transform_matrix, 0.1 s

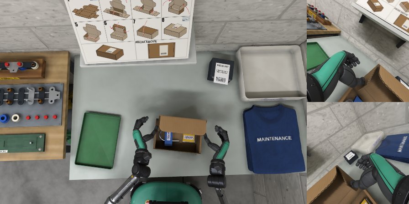R 573 -156 178, 79 45 -42, 49 -87 0, 49, tips 15 13 125, 21 77 125, 4 77 125, -12 77 122, -27 80 109. L 602 129 177, 71 -56 -43, -62 -78 0, 47, tips 15 -15 124, 21 -77 125, 4 -77 125, -13 -78 121, -28 -80 109. Base. Camera 494 112 1211, 20 1 -98, 3 -100 0
right matrix: 0.364 0.494 0.790 0.573 0.208 -0.869 0.448 -0.156 0.908 0.001 -0.419 0.178; gripper: 0.049; thumb: 0.015 0.013 0.125; index: 0.021 0.077 0.125; middle: 0.004 0.077 0.125; ring: -0.012 0.077 0.122; little: -0.027 0.080 0.109
left matrix: 0.338 -0.621 0.707 0.602 -0.262 -0.784 -0.563 0.129 0.904 0.005 -0.427 0.177; gripper: 0.047; thumb: 0.015 -0.015 0.124; index: 0.021 -0.077 0.125; middle: 0.004 -0.077 0.125; ring: -0.013 -0.078 0.121; little: -0.028 -0.080 0.109
base: 0.000 0.000 0.000

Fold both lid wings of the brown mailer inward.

right matrix: 0.351 0.568 0.744 0.575 0.247 -0.823 0.511 -0.151 0.903 0.004 -0.430 0.179; gripper: 0.060; thumb: 0.016 0.007 0.124; index: 0.021 0.082 0.125; middle: 0.004 0.082 0.125; ring: -0.012 0.082 0.122; little: -0.027 0.084 0.109
left matrix: 0.316 -0.681 0.661 0.603 -0.287 -0.733 -0.617 0.123 0.904 0.005 -0.427 0.178; gripper: 0.059; thumb: 0.015 -0.007 0.125; index: 0.021 -0.082 0.125; middle: 0.004 -0.082 0.125; ring: -0.013 -0.083 0.121; little: -0.028 -0.085 0.109
